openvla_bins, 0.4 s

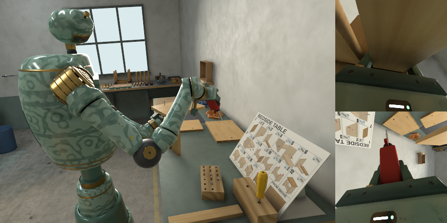R 210 -58 870, 60 15 79, -80 0 60, 42. L 12 -7 1172, 74 -64 23, -48 -25 84, 76. Base. Camera 1443, -7 -94 -32

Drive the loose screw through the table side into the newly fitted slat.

76 76 173 118 59 109 73 128 128 128 128 128 128 152 128 128 128
